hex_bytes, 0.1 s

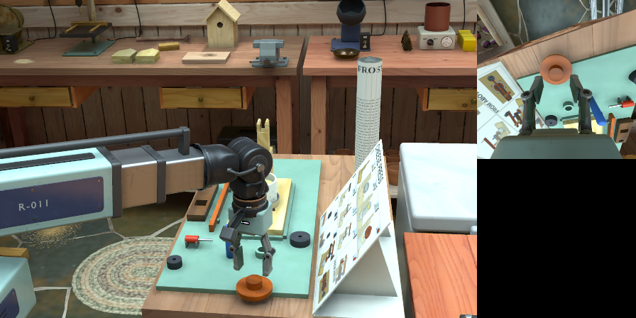R -5 712 1070, 0 100 0, -91 0 41, 49. Base. Camera 1487, -2 41 91, 100 5 0

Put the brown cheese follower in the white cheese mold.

7F880480F8008008007EC800800800
